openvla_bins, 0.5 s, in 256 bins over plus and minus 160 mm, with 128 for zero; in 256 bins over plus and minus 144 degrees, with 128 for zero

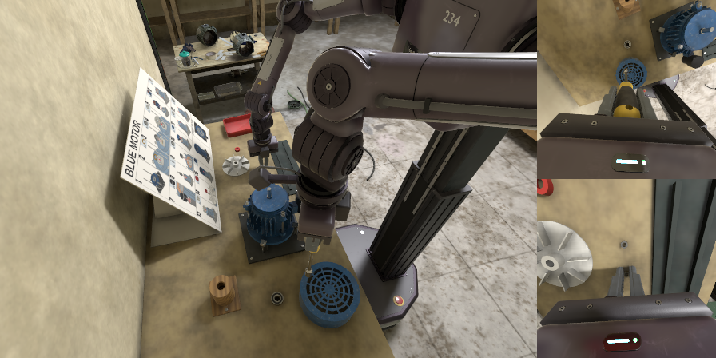R -19 -60 1128, 3 66 75, 97 -19 13, 9. L 78 97 490, 4 65 76, 20 -75 63, 33. Base. Camera 821, -3 -66 -75

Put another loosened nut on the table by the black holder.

128 128 128 128 128 128 58 128 128 128 128 128 128 0 128 128 128
